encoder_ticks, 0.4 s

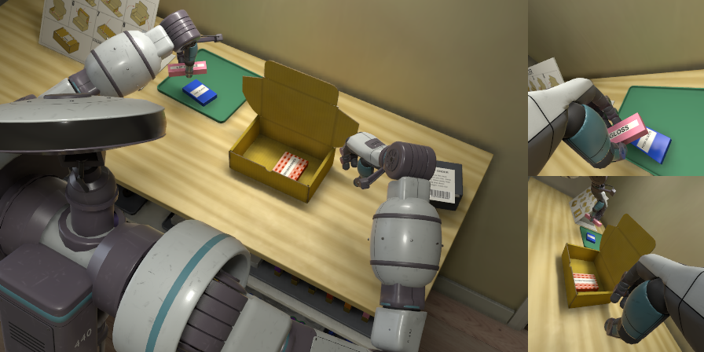R joints 39 38 -12 109 67 -77 -24, 667 -225 1009, 11 14 -98, 61 77 18, 29, tips 22 33 153, 30 83 155, 6 83 154. L joints 60 39 -39 88 20 -90 66, 820 375 958, 0 0 -100, -74 -67 0, 31, tips 21 -33 153, 30 -83 155, 6 -86 154. Torso joints 532. Base. Camera -307 -491 2206, 55 29 -78, 50 -87 3
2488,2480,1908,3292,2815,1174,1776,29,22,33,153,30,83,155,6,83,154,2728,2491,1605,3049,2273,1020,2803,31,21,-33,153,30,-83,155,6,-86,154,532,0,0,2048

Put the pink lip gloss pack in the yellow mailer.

2489,2480,1908,3293,2814,1173,1777,29,22,33,153,29,82,154,6,83,154,2684,2551,1613,3142,2363,1108,2669,16,24,-42,151,30,-74,153,6,-84,154,531,0,0,2048
